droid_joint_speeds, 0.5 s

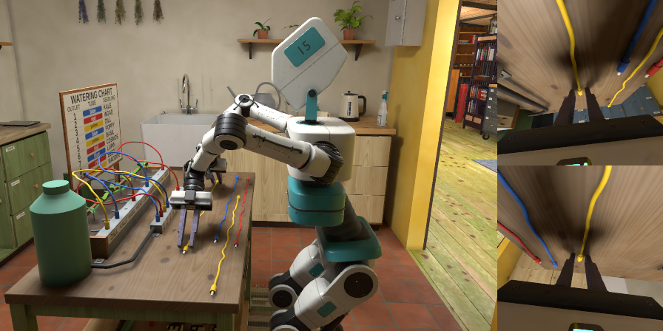R joints 113 25 -131 99 93 -100 -19, 440 -324 21, -8 -70 -71, 99 -11 0, 24. L joints 115 20 -134 99 92 -95 -23, 462 306 22, 2 71 -70, -100 3 0, 24. Torso joints 234. Base. Camera 242 1375 570, 3 -96 -27, -100 -4 1

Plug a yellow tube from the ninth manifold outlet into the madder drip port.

[-0.02, 0.01, -0.01, -0.01, -0.02, 0.02, 0.01, 1.00, -0.02, 0.01, -0.01, 0.00, -0.02, 0.02, -0.01, 1.00, -0.001, 0.000, 0.000, 0.000]
